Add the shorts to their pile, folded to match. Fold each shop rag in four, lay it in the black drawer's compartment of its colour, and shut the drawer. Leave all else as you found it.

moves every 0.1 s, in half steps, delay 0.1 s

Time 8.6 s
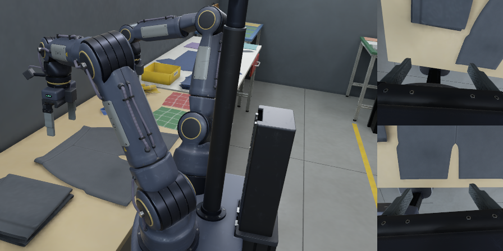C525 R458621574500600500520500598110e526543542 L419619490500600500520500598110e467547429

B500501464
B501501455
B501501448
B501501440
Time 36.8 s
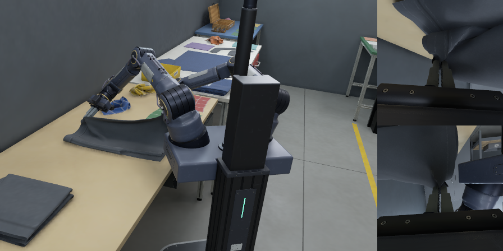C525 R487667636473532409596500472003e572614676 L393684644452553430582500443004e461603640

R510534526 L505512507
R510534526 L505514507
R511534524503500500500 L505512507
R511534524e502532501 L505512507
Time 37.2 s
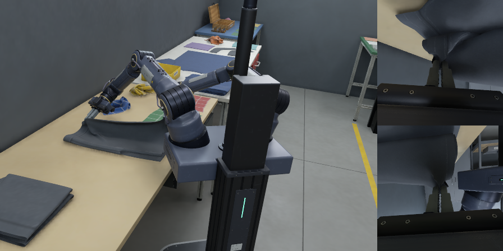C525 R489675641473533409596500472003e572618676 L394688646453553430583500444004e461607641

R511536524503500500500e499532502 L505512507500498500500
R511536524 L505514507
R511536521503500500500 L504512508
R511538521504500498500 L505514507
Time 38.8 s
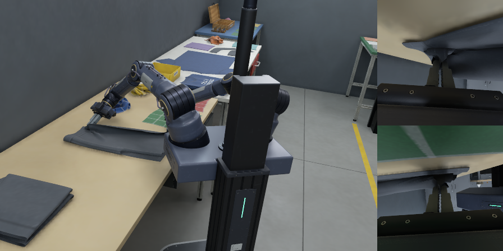C525 R493695654474537411596500472003e568633674 L395696651455553429584500446004e461618642

hold
R504498498500500500513 L501498498500500500512
hold
hold
hold
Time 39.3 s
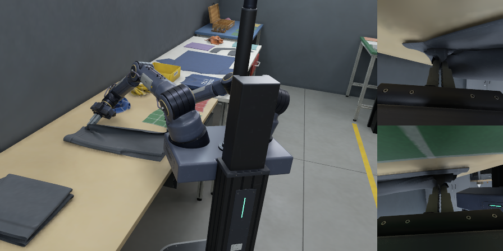C525 R493696654474537411596500472005e568633674 L395696651455553428585500447004e460618642

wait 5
R501498498
hold
hold
hold
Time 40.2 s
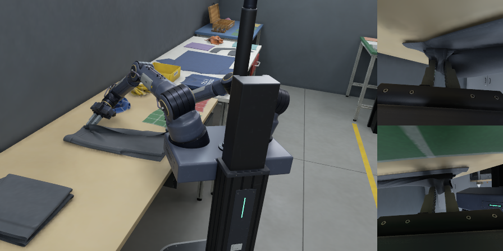C525 R494695654474537411596500472016e568633674 L395696651455553428584500446016e460618642

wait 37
R501498498500500500516 L502496497502500501516
hold
hold
hold
hold
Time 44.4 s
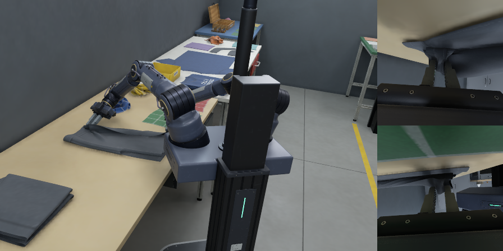C525 R493695654474537411596500472016e568633674 L395696651454553429584500446016e461617642

hold
hold
hold
hold
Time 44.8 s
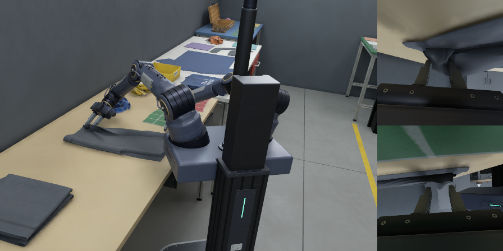C525 R493695654474537411596500472032e568633674 L395696651454553429584500446032e461617642

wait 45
R507496508 L505496507
R509494517502500501503 L509494515499500502503
R510490526 L514494521
R510488529502502501505 L514492524498500499504
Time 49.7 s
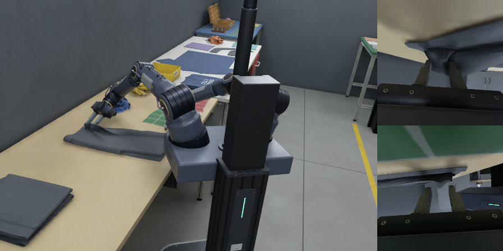C525 R494695657474538411596500472032e568633674 L396695653454553428584500446032e461619643

R509486527504502498500 L514488524501500498500
R510482523507500498504 L515484520506500499506
R506478515512498497500 L515480517510500497500
R504480508515500497500 L513478510512500497500
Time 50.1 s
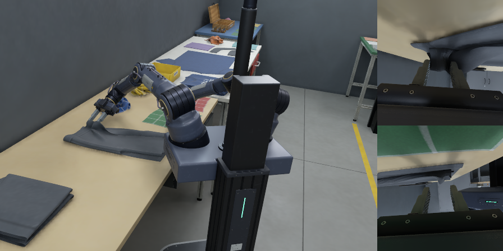C525 R496692663474541413596500471038e569631675 L398693658455555430584501446038e462620644

R499478507517500495500 L511478509512500497500
R501478506515500497500 L512476507512498497503
R501476506517500495500 L512478507514498498500
R502478507517500495504 L513476506514500498500
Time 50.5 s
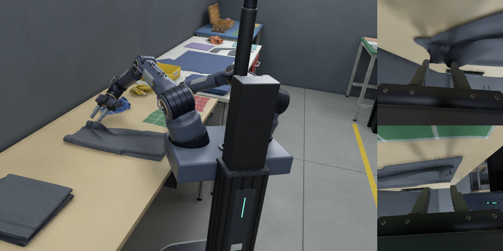C525 R496687664475553419596501471038e570621676 L401689660457563435585504447041e463609643

R499476507517500495500 L512476507514500496500
R501478506514500496506 L512476507514498496503
R501478508514500496500 L512478507512498497500
R502478507515500497500 L512476507514500498500
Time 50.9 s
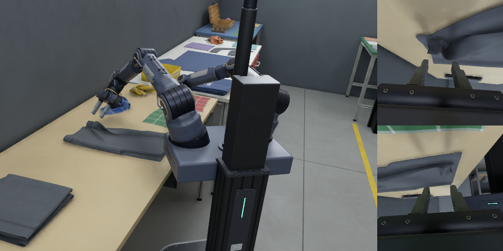C525 R495683666477561424596500471044e570614675 L403685662458569441585507448044e463602641

R501478506515500497500 L512478504512500497500
R501480506514500496500 L512480504512500497500
R501484506511500496500 L509484505510500497500
R502488504507500498500 L506486505507500498500
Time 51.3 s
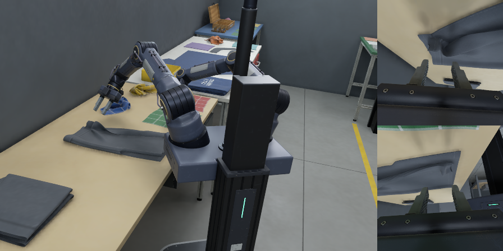C525 R495679668479569431596500471044e570607674 L405681663460575447585510449044e464595639

hold
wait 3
R502498497
hold
R502498497
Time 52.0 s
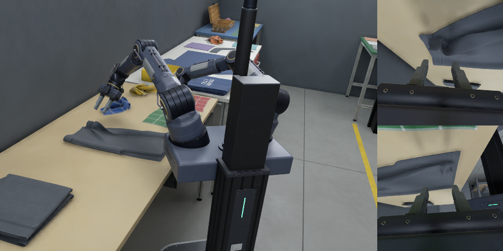C525 R495678668479570432596500471044e570604674 L405680664460576448585510449044e463592638

hold
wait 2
R499500492506500499505e497498500 L503498492504498498505
R494502485511498499510e495490496 L504500488508496496511
R487504477515496497500 L505502481512494494500
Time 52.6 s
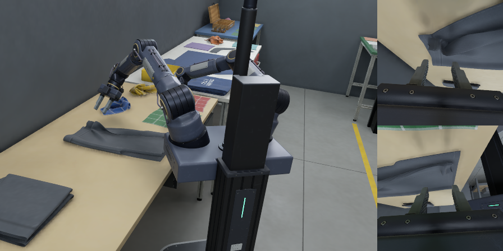C525 R494679667480573434596501472052e570603673 L405680663462578450586510450044e463591637

R483504474519496495508 L505504478516492492517
R481504472522496495500 L504502475517492491500
R482506471521496496506 L504502475517492491507
R484506472521496496500 L504504475517492491500
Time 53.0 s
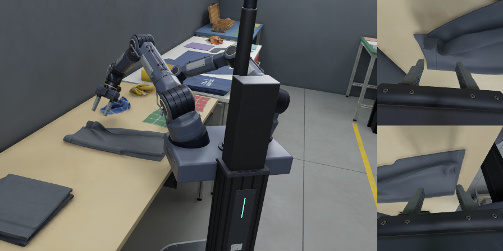C525 R491680662484581444597501475066e566598670 L406681659469584456589510456068e460586632

R484504472522498495506 L504504475517490491506
R482504471522496495500 L504502475519490489500
R481504470521496496506 L504502475519492489507
R482506471521496496500 L504502475517492491500
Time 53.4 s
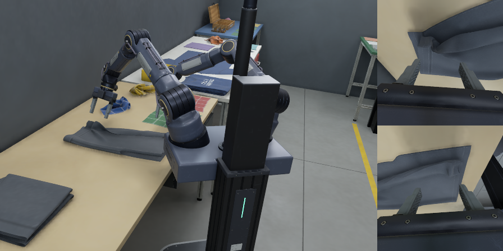C525 R487681656489589456597501477078e561592665 L406682654477591466592509463081e456580626

R482504471522496495506 L506502477517492491506
R482504471522496495500 L506502477517492491500
R482504471522496495505 L504504475516492490504
R481506472522496495500 L503508477517490491500
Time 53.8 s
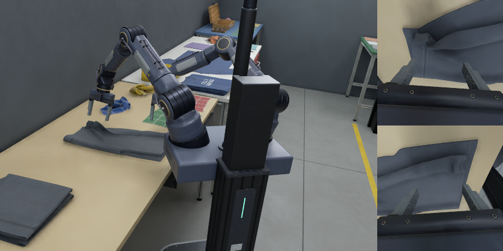C525 R482683650493595470598501480089e554587658 L406683649485596476595507469091e453575618

R482508471521496496504 L503512477517490491504
R485516470521496496500 L503518474517490491500
R486522469521494496504 L503520477517490491503
R485526468521492496500 L501524476516488492500
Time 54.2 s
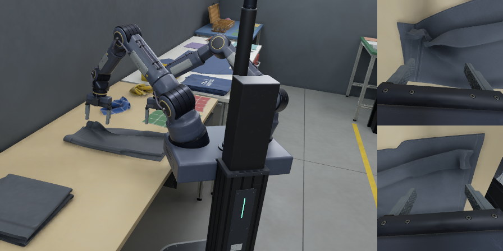C525 R479686645497599485599500483097e546583649 L407687645493599488597504477098e448573611

R485530470520492498500 L501526476516488492500
R490534474518494499500 L501528480515490494500
R493538479516496500500 L502534484512492494500
R496542486510498497500e472528483 L503540490
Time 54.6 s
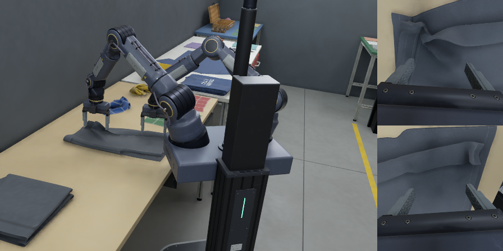C525 R475692639499600498599500488097e538584639 L406693640499600498599501484098e443574605

R499544494503500500503 L502542494
R501540498500500500500 L503538500
R503528500 L503528500
R501514498
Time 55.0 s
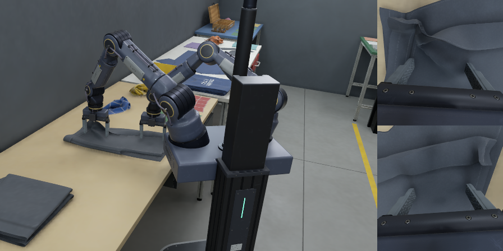C525 R475701638500600501599500489097e533590637 L407702640500600499599500485098e440580606

R504506498500500500503 L501502498
hold
hold
hold
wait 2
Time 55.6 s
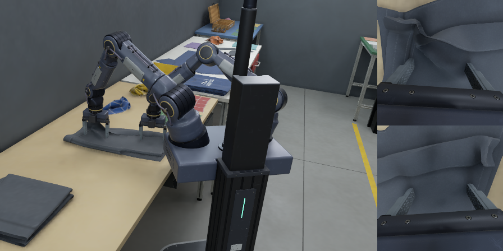C525 R475702638501600500599500489100e533591637 L406702640500600499599500485098e439580606

R502498504 L502498504
R503498510 L503498510
R506498515 L505498517501500498500
R508498519 L505496519
R508498522 L505496519
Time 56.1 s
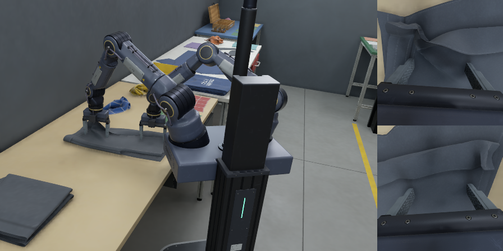C525 R475702640501600500599500489100e534591639 L407702642500600500599500485098e439581607

R507498523 L505496522
R507498523 L504498524
R508498522500500503500 L505498522
R508498522 L505498522502500501500
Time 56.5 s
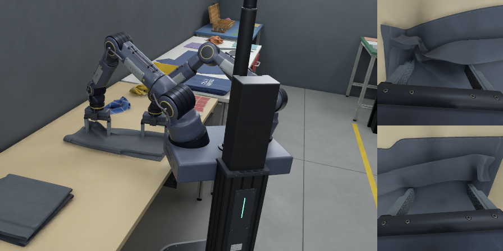C525 R476702645500600500599500489100e535591641 L407702647500600500599500486098e440583610

R507498523 L505496522
R507498523 L504496524
R507498523500500500497 L504496524
R508498522500500500509 L504498521
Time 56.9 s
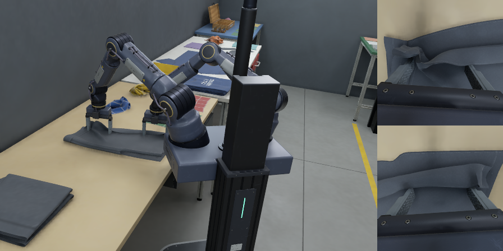C525 R478702650499600500599501489100e537592644 L408702652500600500599500486098e441584612

R508498519 L505498519
R506498515 L504498514
R504498511 L503496510
L502496504
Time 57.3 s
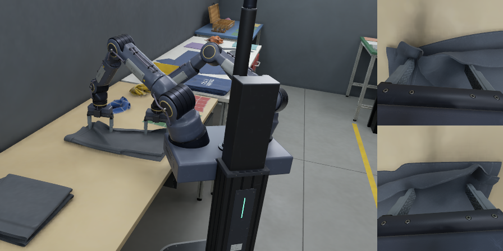C525 R478702654499600500599501489099e538592646 L408702655500600500599500486098e442585614

L503498502
hold
hold
hold
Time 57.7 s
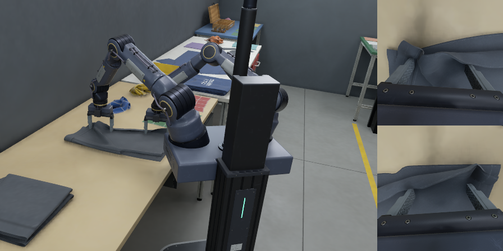C525 R479702655499600500599501489099e538592646 L408702656500600500599500486098e442585614

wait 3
R503498505 L503498505
R505498509 L507498511
R508500516 L509498517
R508498519 L509498520
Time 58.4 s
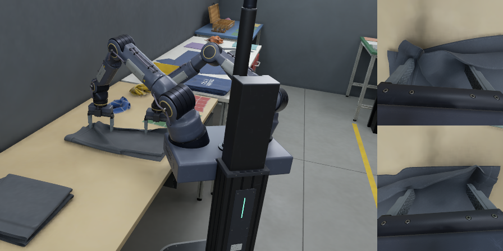C525 R479702656499600500599501489099e538592646 L409702657500600500599500486098e442585615

R508498522 L510498523
R508498522 L511496524
R510500523 L511496524
R508500522 L511498524
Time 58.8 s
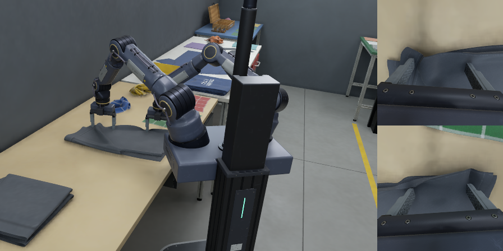C525 R480702660499600500599501489100e540593648 L410702662500600500599500486098e443587618

R508498522 L511498524
R508498522498500499500 L511498524500502500500
R510498523 L510496526
R508500522 L511498524
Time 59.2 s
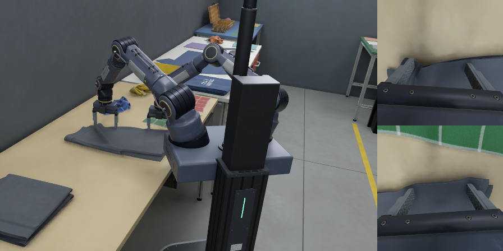C525 R481702666500600500599500489099e542595651 L412702668500600500599500485098e445589621

R509496520 L513496523
R509492520 L514492521500500503500
R508486519 L514486518501502506500
R506484518 L515484517502504507500
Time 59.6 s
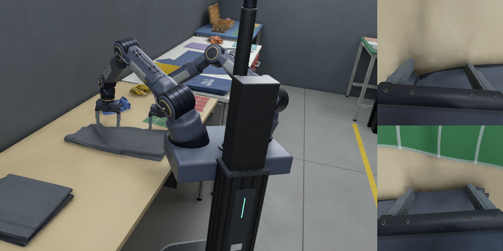C525 R483702670500600499599500489099e543595653 L414701672500600500599500485098e447590623

R506484515 L516484512502504507500
R506486512 L514484511501502506500
R505488509 L511486509501502506500
R504490508 L508488506
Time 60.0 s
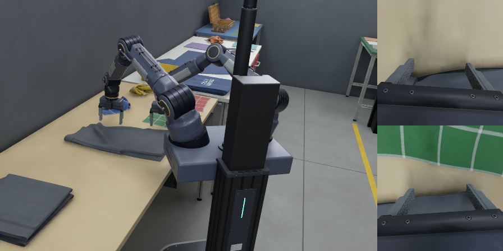C525 R484699673500600500599500489099e544594654 L417699676495600501598505483098e450587625

R505494504
R503496500
L503498500
hold
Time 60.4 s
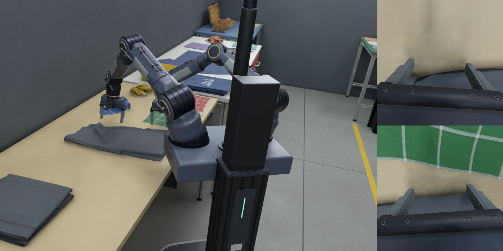C525 R484698674500600500599500489099e545594654 L418697677494600501598506482098e451586625

R503496500500500500497 L504494498500502500500
R507486501500502500500 L508482493500504500500
R510470500502506501500 L514464488500506500493
R516456500502508501500e519470502 L521448483500508500500
R518446499500510500491e523466500 L527440478500510500489
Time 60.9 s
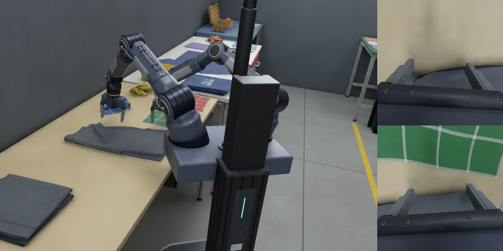C525 R485695675500600500599500487096e546591654 L419694676494600501598506480098e452583624

R526446503500514500500e526462500 L538442471498514499500
R529448502501516498496e527462498 L549448467498518499485
R533452503501520498500e528460497 L557454463500520497500
R536456503500522500497e528462494 L563460463500520497496
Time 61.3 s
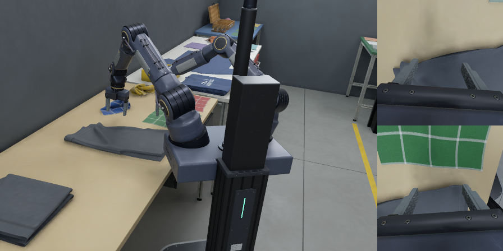C525 R489685675500600500597500478083e552583654 L426683670495600502595506470083e455571617

R539460503500524500500 L565462460498520499500
R539460503500524500496 L565462462498522499496
R540460504500524500500 L565462462498522499500
R540460504500524500496 L565462460497520498497
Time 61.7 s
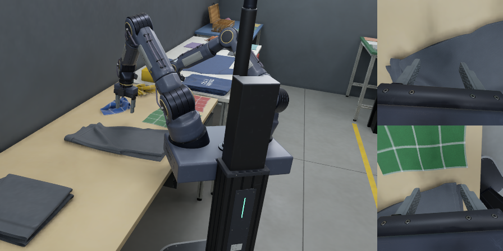C525 R497675676500600501592500460076e560572652 L440674662496600502589504454075e461559607

R540462504500524500500 L565462460497520498500
R540460504500524500496 L565462460500520497496
R540462504500524500500 L567464461500522497500
R540462504500524500496 L564464461498522499496
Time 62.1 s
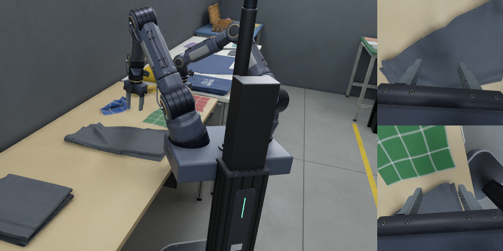C525 R504668677500600501585500447068e565567650 L452668655498600502582503444068e465553600

R540460504500524500500 L567462461498522499500
R539462503498522499497 L564462461498520499497
R536464503498520499500 L560466463498518499500
R533468503500520500500 L553470468498516499500
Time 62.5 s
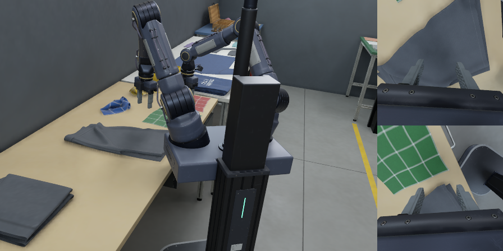C525 R513660678500600500573500432061e573560646 L466659646499600501572502430061e470547587

R528474504500516500500 L544474473498514499500
R520480501500512500500 L533480480498510499500
R513488500 L520490488500506497500
R506494499500502500497
